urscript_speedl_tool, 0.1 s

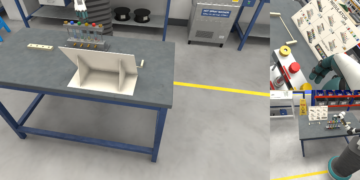R -352 593 1289, 1 100 -2, 34 -2 -94, 26, tips 16 26 124, 24 67 125, 7 67 125, -10 41 63, -22 40 57. Base. Camera 1663, 1 71 70, 100 -1 0

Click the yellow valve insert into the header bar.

speedl(in_tool([0.002, 0.004, -0.207, 0.01, 0.02, -0.08]), a=5)
rq_move(163)
set_thumb([-0.013, -0.067, 0.000])
set_index([-0.001, 0.073, 0.002])
set_middle([0.000, 0.068, -0.001])
set_ring([0.000, 0.000, 0.000])
set_little([0.000, 0.000, 0.000])
set_base([0.000, 0.000, 0.00])
